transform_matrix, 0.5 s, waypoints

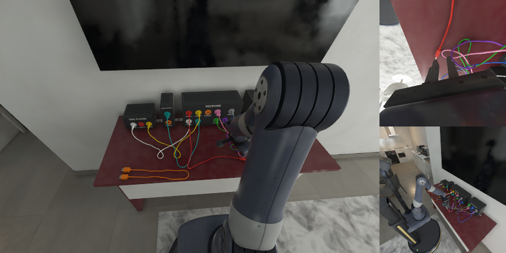R 421 -147 66, 12 -36 -93, 95 31 0, 22. Base. Head -6 46. Camera 21 145 676, 69 -7 -72, -10 -100 0
matrix: -0.293 0.949 0.115 0.421 0.880 0.315 -0.355 -0.147 -0.373 -0.003 -0.928 0.066; gripper: 0.022
base: 0.000 0.000 0.000
head: -0.100 0.798

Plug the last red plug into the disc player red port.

matrix: -0.294 0.949 0.113 0.422 0.879 0.314 -0.358 -0.155 -0.375 -0.006 -0.927 0.058
